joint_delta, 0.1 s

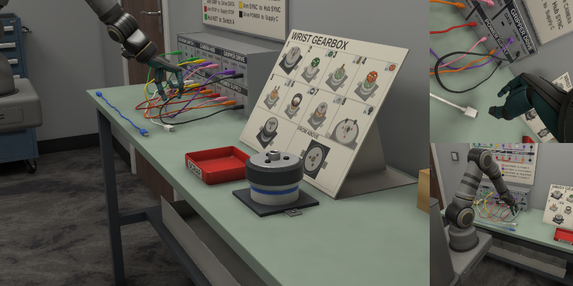R joints 15 25 4 120 59 -10 -71, 510 -109 893, 1 -22 -98, 99 -12 3, 14, tips 13 20 105, 13 58 105, 6 36 62. Torso joints 567. Base. Camera 58 -1551 1224, 35 89 -30, 93 -38 -4

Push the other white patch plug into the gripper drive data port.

R609520610534293443564501t500500499i500500500m500500500 B500500500
